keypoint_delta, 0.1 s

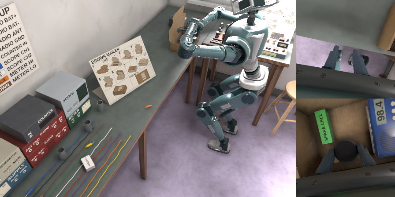R 309 1057 1719, -32 94 16, 45 0 89, 54. L 262 937 1486, -16 98 8, 46 0 89, 33. Base. Camera 1083, 0 69 72, 100 0 0

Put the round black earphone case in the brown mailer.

R499507500506500509497500492 L499501501500500499500500499 B500500500
